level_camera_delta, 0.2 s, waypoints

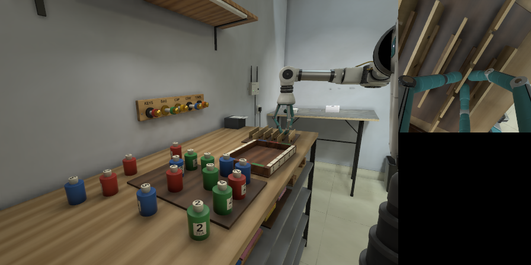R 437 257 1006, 0 100 0, 82 0 -58, 11, tips 0 -12 200, 11 6 200, -10 6 200. Base. Camera 303, -1 23 97, 100 5 0

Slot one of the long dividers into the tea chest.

R500508500500500500490t500506500i495497500m505497500
